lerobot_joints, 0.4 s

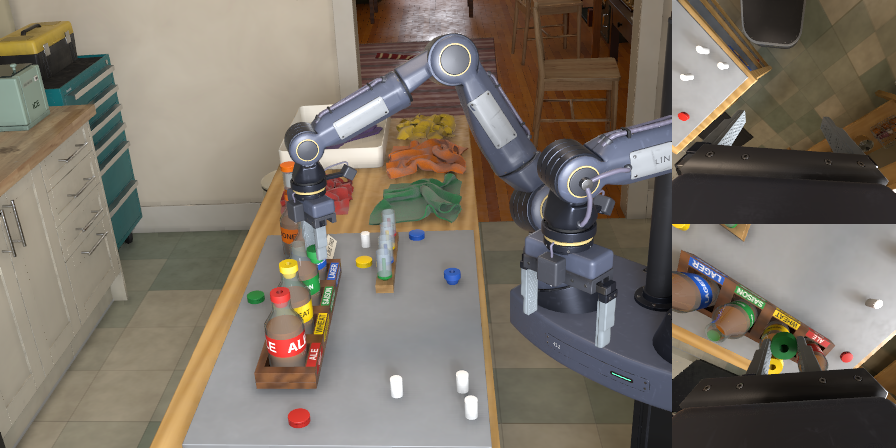R joints 26 18 -7 85 -16 67 -19, 409 -489 1079, 0 0 -100, 14 99 0, 36. L joints -23 18 3 88 -19 83 29, 429 120 1189, 0 0 -100, 0 100 0, 110. Torso joints 584. Base. Camera 1246 708 1829, -54 -72 -43, -77 63 -9
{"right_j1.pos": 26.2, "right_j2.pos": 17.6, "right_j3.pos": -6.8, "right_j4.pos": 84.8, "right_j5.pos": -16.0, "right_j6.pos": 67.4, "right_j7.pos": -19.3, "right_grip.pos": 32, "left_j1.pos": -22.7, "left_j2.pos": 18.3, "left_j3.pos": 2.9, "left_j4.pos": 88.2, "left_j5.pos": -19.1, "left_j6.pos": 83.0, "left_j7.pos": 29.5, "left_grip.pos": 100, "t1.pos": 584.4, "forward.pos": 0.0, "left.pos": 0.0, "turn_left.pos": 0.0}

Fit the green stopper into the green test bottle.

{"right_j1.pos": 35.7, "right_j2.pos": 22.1, "right_j3.pos": -10.2, "right_j4.pos": 73.1, "right_j5.pos": -11.1, "right_j6.pos": 70.9, "right_j7.pos": -27.2, "right_grip.pos": 19, "left_j1.pos": -22.7, "left_j2.pos": 18.3, "left_j3.pos": 2.9, "left_j4.pos": 88.2, "left_j5.pos": -19.1, "left_j6.pos": 83.0, "left_j7.pos": 29.5, "left_grip.pos": 100, "t1.pos": 584.4, "forward.pos": 0.1, "left.pos": 0.1, "turn_left.pos": 0.0}
